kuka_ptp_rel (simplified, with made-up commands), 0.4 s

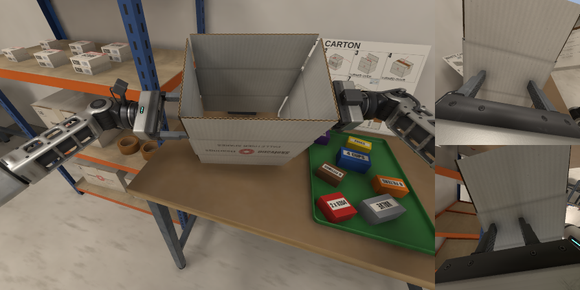R joints 66 32 -54 50 -31 86 64, 552 -120 195, -13 99 -1, -87 -12 -48, 48. L joints 39 51 -38 89 146 -60 70, 489 145 176, 14 -99 0, -87 -12 -48, 90. Torso joints 319. Base. Head 10 41. Camera 123 14 420, 74 13 -66, 17 -99 0

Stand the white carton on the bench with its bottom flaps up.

R: PTP_REL {A1 1.23, A2 1.55, A3 -4.33, A4 1.45, A5 -1.17, A6 -2.31, A7 13.60}
R: GRIP(47.7)
L: PTP_REL {A1 0.51, A2 1.17, A3 -1.26, A4 1.10, A5 -2.30, A6 0.91, A7 16.43}
